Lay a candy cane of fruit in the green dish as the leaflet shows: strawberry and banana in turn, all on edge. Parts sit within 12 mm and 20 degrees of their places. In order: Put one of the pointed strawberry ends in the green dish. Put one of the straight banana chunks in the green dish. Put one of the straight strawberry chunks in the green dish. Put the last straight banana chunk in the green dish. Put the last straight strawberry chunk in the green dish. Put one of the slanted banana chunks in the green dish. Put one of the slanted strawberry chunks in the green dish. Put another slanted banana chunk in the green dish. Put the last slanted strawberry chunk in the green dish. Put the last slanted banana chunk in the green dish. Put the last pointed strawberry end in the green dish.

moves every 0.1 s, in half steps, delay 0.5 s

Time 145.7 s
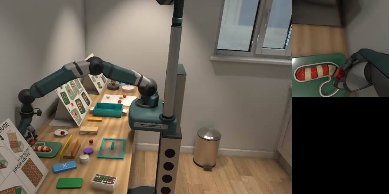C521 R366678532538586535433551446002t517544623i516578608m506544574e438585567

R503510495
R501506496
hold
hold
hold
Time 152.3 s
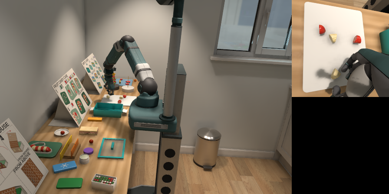C521 R432678725458580543556560443024t516520606i517573608m506544575e473567656

Rt499496505
Rt498496504
Rt499495504
Rt499495503
Rt499495503
Rt499495502
Rt499495502
Rt499495501
Rt501498500
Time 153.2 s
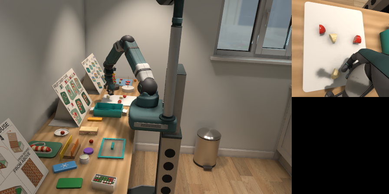C521 R432678725458580543556560443037t518507622i517573608m506544575e473567656

R498506501500498500500t501498500
R498514501500496500500t501498500
R498522501500496500500t501497500
R500528500t501497500
R500528500t501499500
R500524500t501500500
R500516500t501499500
R500510498t501497500
R500506500t501498500
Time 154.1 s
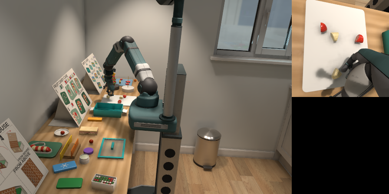C521 R431681726457580542557560444046t518498624i517573608m506544575e472569657

R500502500t501499500
Rt500499500
Rt499497500
Rt498496499
Rt496503500
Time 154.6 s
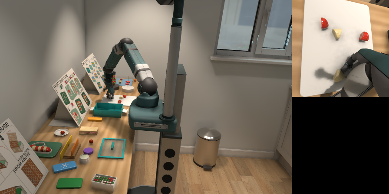C521 R431686726457580542557560444048t519495624i517573608m506544575e471572658

Rt494512502
Rt495510502
Rt498510502
Rt500510502
Rt501511501
Rt501512501
Rt501511500
